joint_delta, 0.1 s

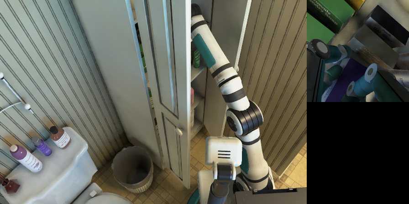R joints -25 18 53 21 73 81, 621 357 1149, 37 55 -75, 61 -75 -25, 43, tips 0 -28 147, -20 7 93, 17 23 147, -14 29 149, -29 -11 146. Torso joints 378. Camera -305 296 2146, 52 7 -85, -3 -99 -10

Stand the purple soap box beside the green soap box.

R500500499500501500501t500500500i503499511m500500500r493510501l490497500
